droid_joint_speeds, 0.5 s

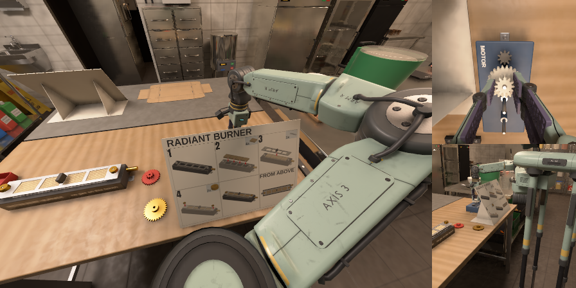R joints 67 120 -93 104 -61 80 -67, 694 -102 106, 0 0 -100, 98 18 0, 31. Torso joints 618. Base. Camera 237 -3 530, 70 -3 -71, -4 -100 0

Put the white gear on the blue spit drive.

[0.00, -0.10, 0.02, 0.03, -0.10, 0.03, 0.05, 0.87, 0.001, 0.000, 0.000, 0.000]
